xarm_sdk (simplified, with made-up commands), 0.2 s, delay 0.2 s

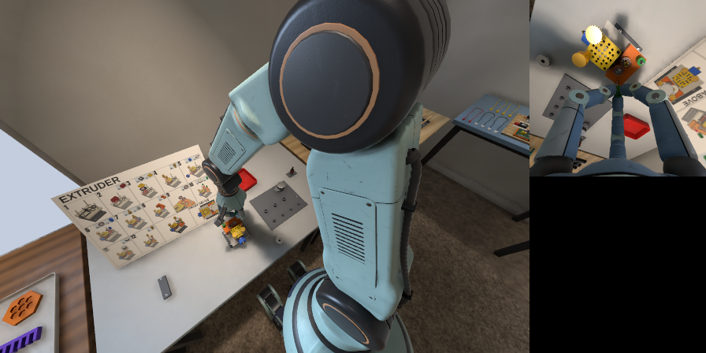R 337 75 889, 0 0 -100, 99 17 0, 7, tips 0 -11 146, 10 6 146, -10 6 146. Base. Head -36 51. Camera 37 165 1463, 51 -37 -78, -59 -81 0
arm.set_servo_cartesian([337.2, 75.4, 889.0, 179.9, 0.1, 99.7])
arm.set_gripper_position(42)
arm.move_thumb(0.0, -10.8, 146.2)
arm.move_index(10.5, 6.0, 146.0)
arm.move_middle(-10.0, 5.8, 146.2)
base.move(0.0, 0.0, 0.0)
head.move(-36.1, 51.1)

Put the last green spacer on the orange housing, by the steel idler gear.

arm.set_servo_cartesian([337.2, 75.1, 880.0, 179.8, 0.1, 99.7])
arm.set_gripper_position(0)
arm.move_thumb(0.0, -5.1, 143.5)
arm.move_index(2.3, 1.2, 141.3)
arm.move_middle(-3.1, 1.8, 142.5)
base.move(-0.1, 0.1, 0.0)
head.move(-36.0, 51.1)
